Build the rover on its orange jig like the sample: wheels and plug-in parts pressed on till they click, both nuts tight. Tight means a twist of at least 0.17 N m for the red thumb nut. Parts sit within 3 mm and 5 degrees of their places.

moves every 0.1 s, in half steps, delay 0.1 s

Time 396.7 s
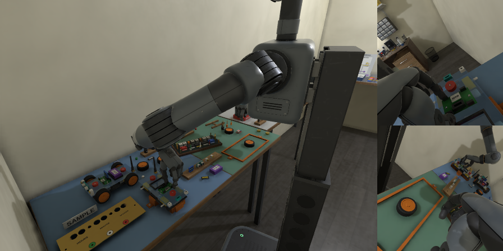C525 R581625543500600500440500420031t517514609i527579610m506544575r487540567e664559518 L480638415499599487425508566012t525476623i526428626m506465576r488467568e484554369

Lt501506502
hold
Lt500504502
Lt501506502i500501499
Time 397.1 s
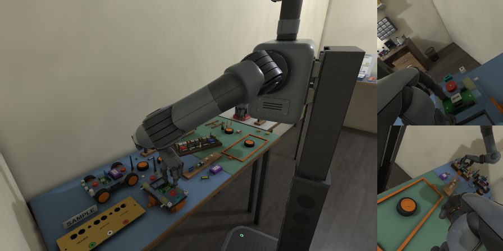C525 R581625543500600500440500420031t517514609i527579610m506544575r487540567e664559518 L480638415499599487425508566012t525476624i526429626m506465576r488467568e484554369

Lt501508501i501494498
Lt501509501i501490498
Lt501512499i501491497
Lt500514499i500499500
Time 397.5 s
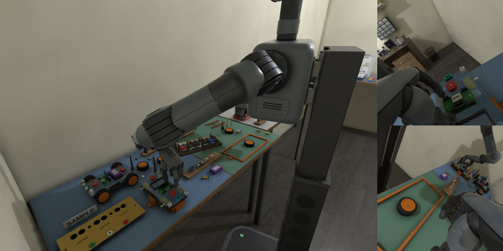C525 R581625543500600500440500420031t517514609i527579610m506544575r487540567e664559518 L480638416499599487425508566015t526475625i526422624m506465576r488467568e484554369

Lt499516498i499505501
Lt499516500i499506502
Lt498517501i500504501
Lt498517502i500502500
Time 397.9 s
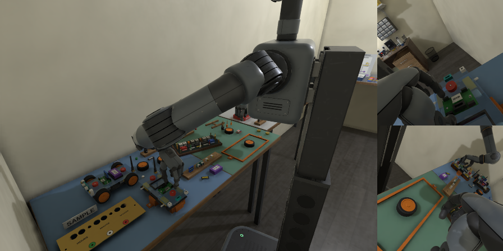C525 R581625543500600500440500420031t517514609i527579610m506544575r487540567e664559518 L480638415499599487425508566016t526478622i526425625m506465576r488467568e484554369

Lt498515503
Lt498512504i500501500
Lt499511503
hold
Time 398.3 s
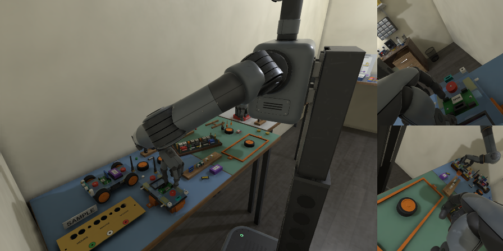C525 R581625543500600500440500420031t517514609i527579610m506544575r487540567e664559518 L480638415499599487425508566015t525477625i526427625m506465576r488467568e484554369

L493508503
L493504503501500498500t499514500
L494498501t499515498
L494492501t499512497
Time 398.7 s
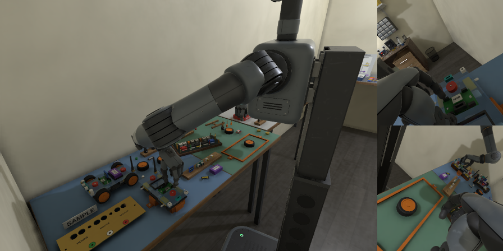C525 R581625543500600500440500420031t517514609i527579610m506544575r487540567e664559518 L480637415499599487425508566015t525477625i526427625m506465576r488467568e484554369

L493486503t500506497
L496486502t500504498
Lt500498500
Lt500496502
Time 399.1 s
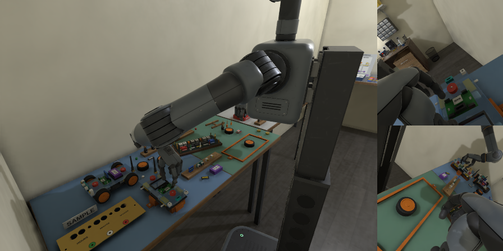C525 R580625543500600500440500420031t517514609i527579610m506544575r487540567e664559518 L479635416500599487425508566022t525485622i526427625m506465576r488467568e484553368

hold
L500500500t494498501i500498500m500499508r500495499
L500498493499502497500t492500500m500468545r500495500
L500496481500504493500i500498500m500465544r500495500
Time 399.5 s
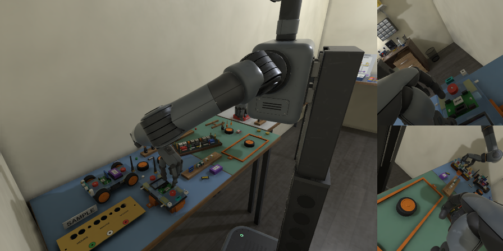C525 R581625543500600500440500420031t517514609i527579610m506544575r487540567e664559518 L479635415500599487425508566020t521482624i526426625m506465583r487464567e484553368

L502496471499504490500m500467528r500497500
L501496468499504490500m500481508r500498499
L501494468500504488500
L500494469500504488500
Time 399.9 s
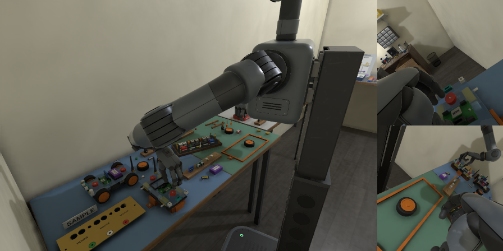C525 R581625543500600500440500420031t517514609i527579610m506544575r487540567e664559518 L480634409506599487428514568040t517482624i526425625m506427624r487460567e484551365

L500500477501504491500
L502508482500504496500
L502508489499502497500
L500504496
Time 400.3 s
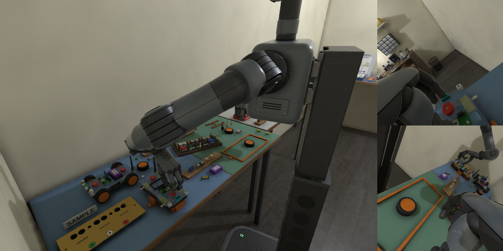C525 R581625543500600500440500420031t517514609i527579610m506544575r487540567e664559518 L480634405512598487431517570041t517482624i526425625m506424624r487460567e485550362

hold
hold
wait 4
L499504502
L499510502
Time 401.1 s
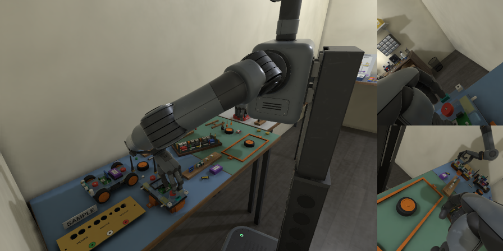C525 R581625543500600500440500420031t517514609i527579610m506544575r487540567e664559518 L480635404512598487431518570041t517482624i526425625m506424624r487460567e485550362

L500510500
L501508498
L501512498
L502516497
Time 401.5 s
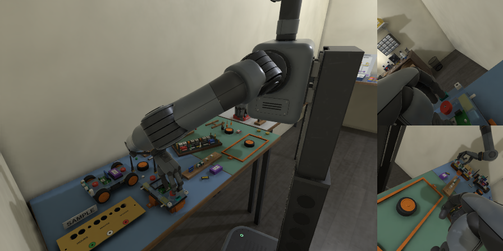C525 R581625543500600500440500420031t517514609i527579610m506544575r487540567e664559518 L480636405512598487431518570041t517482624i526425625m506424624r487460567e485551363

L502516497
hold
hold
L503516495t499502500
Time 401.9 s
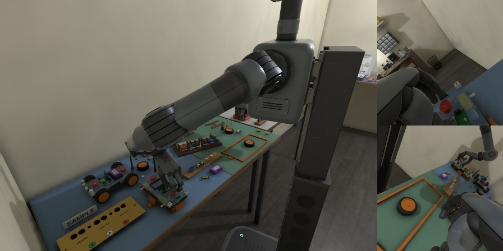C525 R581626543500600500440500420031t517514609i527579610m506544575r487540567e664559518 L480636405511599488430516570040t517481623i526425625m506424624r487460567e485551362

L504518493
L504520493t499502500
L503522492
L503524492
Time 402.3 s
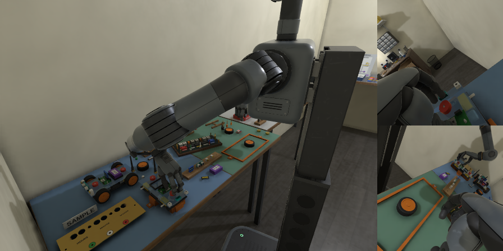C525 R581625543500600500440500420031t517514609i527579610m506544575r487540567e664559518 L480636405510599488430515570041t517482623i526425625m506424624r487460567e485551362

L504526493
L504526493t500501501
hold
hold
L504528493
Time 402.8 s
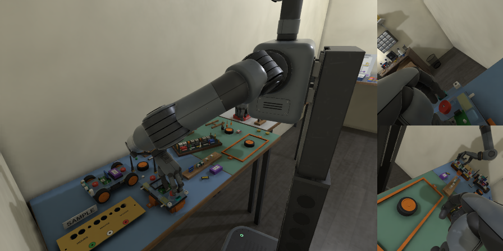C525 R581626543500600500440500420031t517514609i527579610m506544575r487540567e664559518 L480637404509599489430514570041t517482623i526425625m506424624r487460567e486550361

L505530492
L506532490t500502501
L506534490
hold
L504534490494502491500
hold
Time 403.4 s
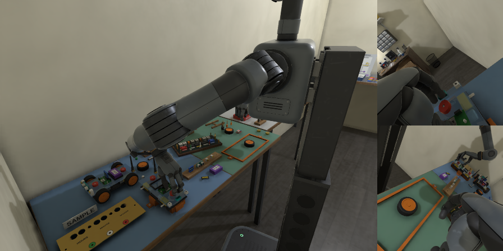C525 R581626543500600500440500420031t517514609i527579610m506544575r487540567e664559518 L480637404509599490430513570041t517482623i526425625m506424624r487460567e486550361

Lt500502502
hold
L505530492
L504526493t500503501
L503520495
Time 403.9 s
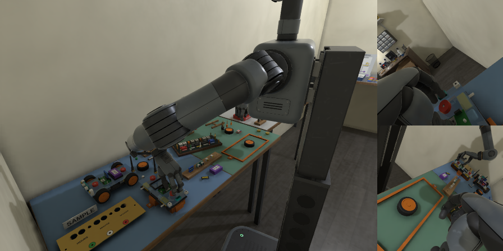C525 R581626543500600500440500420031t517514609i527579610m506544575r487540567e664559518 L480636405509599490430514570040t517481624i526425625m506424624r487460567e486550361

L501512498
L501504498t500504501
L501496498
L501488498t500503500
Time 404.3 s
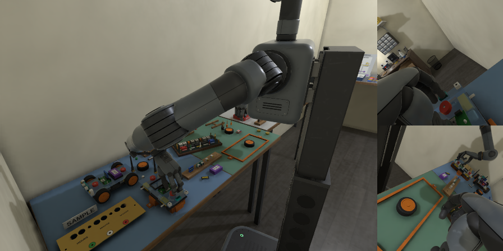C525 R581625543500600500440500420031t517514609i527579610m506544575r487540567e664559518 L480636404511599488431516570041t517482625i526425625m506424624r487460567e485551362

L500482500
L502480501t500500499
L502480501t500498499
L500488500
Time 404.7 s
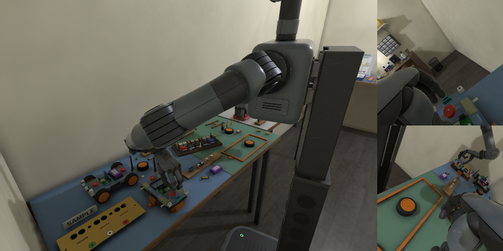C525 R581625543500600500440500420031t517514609i527579610m506544575r487540567e664559518 L480632404512598487431518570043t517484624i526425625m506424624r487460567e485549361

hold
Lt500499500
hold
L503500502t500503500i500497500m500497500
L516492508500492500500t500508500i501491500m500492500
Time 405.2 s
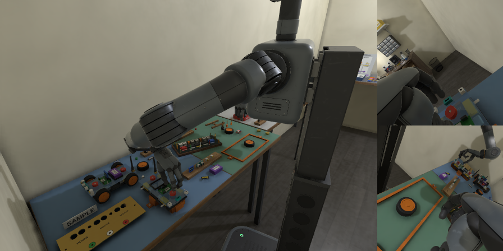C525 R581625543500600500440500420031t517514609i527579610m506544575r487540567e664559518 L480631404512598487431518570041t517482624i526425625m506424624r487460567e485549361

L532486517502482501500t500514500i501486500m500487500
L548490530502474504500t500513500i501488500m500488500
L558496539502466504500m500492500
L562500544503462502500
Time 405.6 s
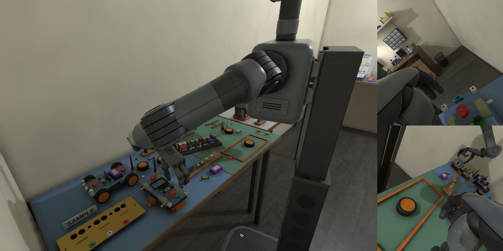C525 R581625543500600500440500420031t517514609i527579610m506544575r487540567e664559518 L486629408512599489423516562066t517495624i527411625m506412625r487460567e486549359

L561504545503462502500i500499500
L559506546503462502500
L556506547502462504500
L553508547502462504500
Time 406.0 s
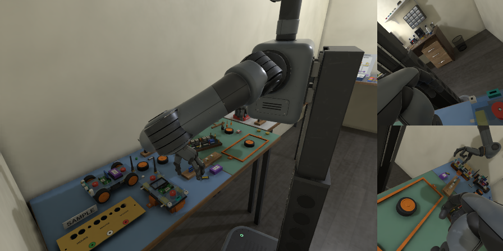C525 R581625543500600500440500420031t517514609i527579610m506544575r487540567e664559518 L499630418512599494409513538073t517498624i528409625m506409625r487460567e488553358

L550508548502462504500
L548510548502462504500
L543510548502462504500
L539510548502462504500
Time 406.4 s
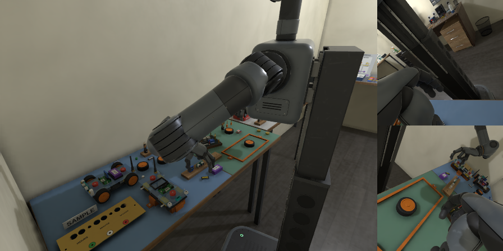C525 R581625543500600500440500420031t517514609i527579610m506544575r487540567e664559518 L510632429509600498401510511073t517498624i528409625m506409625r487460567e491557357

L537512547501464503500
L535514546501464503500
L534514544501462503500
L531512545501462506500
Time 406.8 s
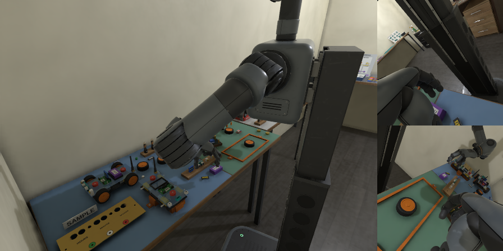C525 R581625543500600500440500420031t517514609i527579610m506544575r487540567e664559518 L518634439507600500402507484073t517498624i528409625m506409625r487460567e493561357

L527514543500462504500
L526516542500462504500
L524518541500462504500
L522520537501464503500
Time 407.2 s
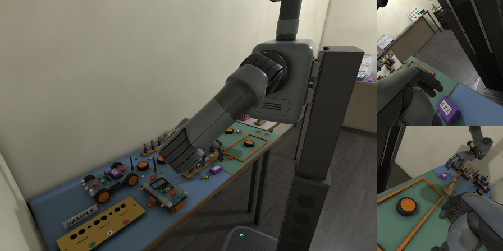C525 R581625543500600500440500420031t517514609i527579610m506544575r487540567e664559518 L524638448503600501410503456073t517498624i528409625m506409625r487460567e495566359

L518520532499466502500
L513524525499474502500
L509524515499484502500
L503516507499492502500
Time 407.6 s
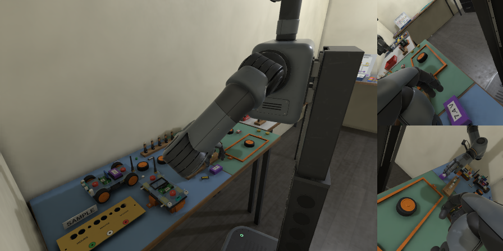C525 R581625543500600500440500420031t517514609i527579610m506544575r487540567e664559518 L528642455501600500423500436073t517498624i528409625m506409625r487460567e497570360

L501506503
hold
hold
L505514489
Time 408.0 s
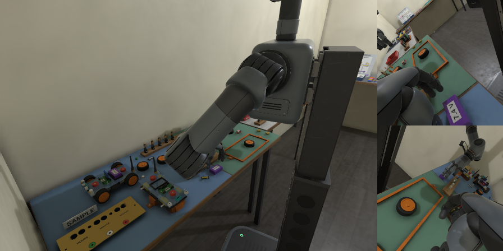C525 R581625543500600500440500420031t517514609i527579610m506544575r487540567e664559518 L529645456500600499426500433073t517498624i528409625m506409625r487460567e498571361

L510526480
L508530484
L504526493
L500516500
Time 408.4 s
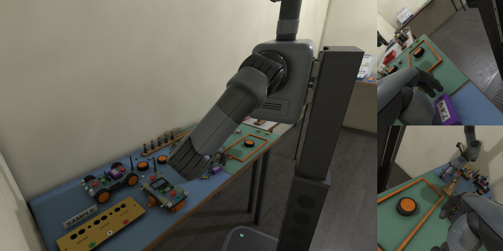C525 R581625543500600500440500420031t517514609i527579610m506544575r487540567e664559518 L530650453500600499426500433073t517498624i528409625m506409625r487460567e500572360

hold
hold
hold
Lt500498500i500502500m500503500
Lt500492500i499508500m500508500
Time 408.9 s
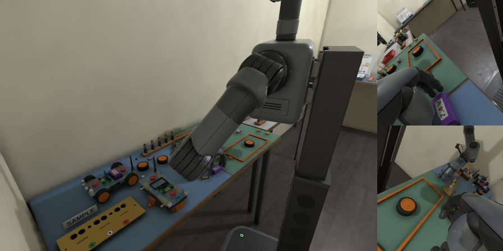C525 R581625543500600500440500420031t517514609i527579610m506544575r487540567e664559518 L530651454500600500426500433073t517498624i528409625m506409625r487460567e500573360

Lt500489500i499511500m500512500
Lt500489500i499510500m500510500
Lt501488499m500506499r500500499
Lt502468494i499513498m500514496r500500497
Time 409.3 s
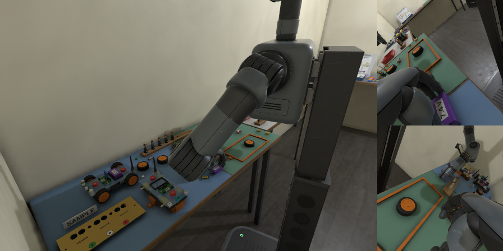C525 R581625543500600500440500420031t517514609i527579610m506544575r487540567e664559518 L530651454500600500426500433055t517490624i527418625m506419625r487460567e500573360

Lt505450483i498524495m500523492
Lt505448480i498526494m500525491r500500497
Lt506448480i498529493m500528491r500500497
Lt506454484i498526494m500525492r500500497
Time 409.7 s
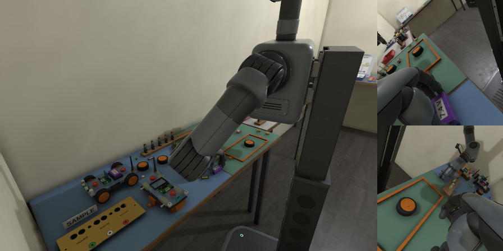C525 R581625543500600500440500420031t517514609i527579610m506544575r487540567e664559518 L530651454500600500426500433051t516486623i527419625m506419624r487460563e500573360

Lt505460488i498522496m500522494r500500497
Lt504467492i499518497m500518496r500500497
Lt504475495i499514498m500514497
L500496500t503483498i499509499m500510498r500499497
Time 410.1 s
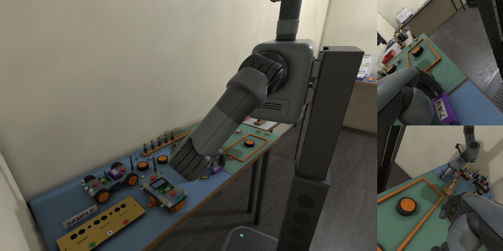C525 R581625543500600500440500420031t517514609i527579610m506544575r487540567e664559518 L530651454500600499426500433052t515487624i527419625m506419624r487460560e500573360

L495478497t502490499i500506499m500507499
L483458489t501492500i500504500m500505500
L458446476t501489500i500505500m500506500r500498500
L434444462500498500500t502480498i499509499m500510498r500499501
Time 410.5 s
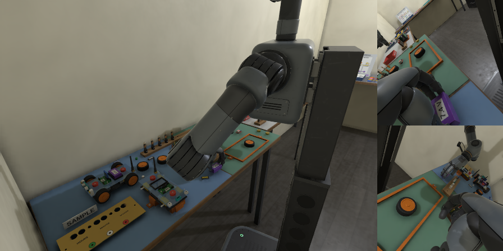C525 R581625543500600500440500420031t517514609i527579610m506544575r487540567e664559518 L529646453500600500426500433054t517489624i527419625m506419625r487459557e499570358

L416452453t503468494i499516498m500516496
L410462448501496498500t505454486i498523496m500523493
L406468446
L406472446500498500500t504458488i498521496m500521494r500500499
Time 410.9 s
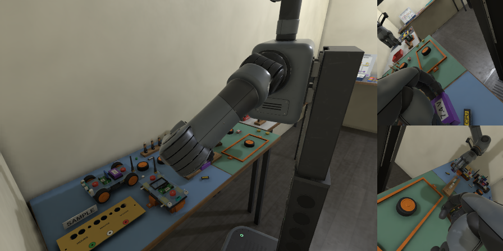C525 R581625543500600500440500420031t517514609i527579610m506544575r487540567e664559518 L512636443500600500427500432052t517488624i527420625m506420625r487458558e498559349

L406478446499498502500t503463491i499519497m500519495
L405480448t502469493i499516498m500516496
L403484447500496500500t502477496i499511498m500512497r500499499
L405490445t501483498i499508499m500509498
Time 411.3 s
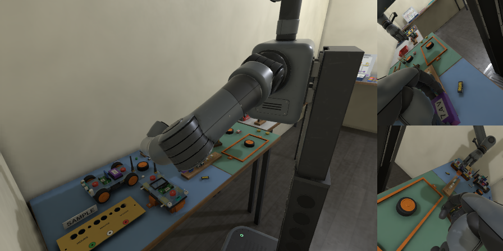C525 R581625543500600500440500420031t517514609i527579610m506544575r487540567e664559518 L492630432500600501428500431052t517488624i527420625m506420625r486458557e499551343

L406498446t501487499i500506500m500507499
L411506449499498502500t501489499i500505500m500506499
L436518463t502483498i499508499m500508498r500501501
L462524478t502474496i499512498m500513497
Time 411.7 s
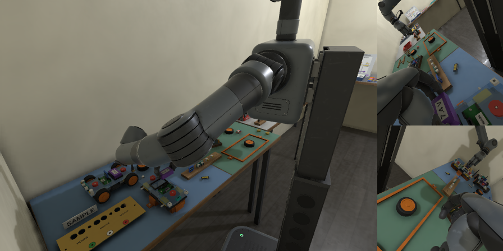C525 R581625543500600500440500420031t517514609i527579610m506544575r487540567e664559518 L472630421500600501429501429053t517489624i527419625m506419625r486457556e498549342

L484518492t503462491i499518497m500518495
Lt503460490i499519497m500519495
Lt504462490
Lt504464491i499517497m500518495
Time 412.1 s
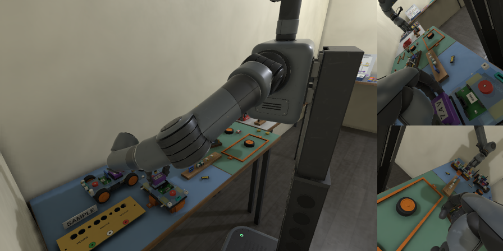C525 R580625543500600500440500420031t517514609i527579610m506544575r487540567e664559518 L466633418500600501429501429052t516488624i527420625m506420625r486458557e498551344

L500502500t504469494i499515498m500515496
L499508502t503474496i499513499m500513497r500499499
L498514503501500503500t502479497i499510499m500511498
L499512502t502483498i499508499m500509498
